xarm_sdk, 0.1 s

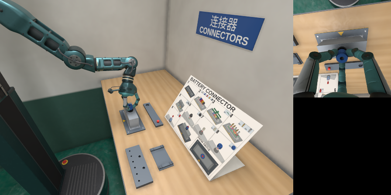R 521 -8 908, 1 0 -100, 48 88 0, 26, tips 0 -21 152, 18 10 152, -19 11 152. Base. Camera 483 -696 1432, 16 81 -56, 98 -21 -2
arm.set_servo_cartesian([520.6, -7.5, 907.8, 180.0, 0.5, 151.5])
arm.set_gripper_position(147)
arm.move_thumb(0.0, -21.0, 152.1)
arm.move_index(17.6, 10.2, 151.9)
arm.move_middle(-19.0, 11.0, 152.3)
base.move(0.0, 0.0, 0.0)

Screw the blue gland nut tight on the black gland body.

arm.set_servo_cartesian([521.7, -8.3, 908.7, 179.8, 0.1, 121.4])
arm.set_gripper_position(63)
arm.move_thumb(0.0, -8.5, 146.6)
arm.move_index(4.5, 3.1, 145.8)
arm.move_middle(-4.6, 2.1, 144.7)
base.move(0.1, 0.0, 0.0)
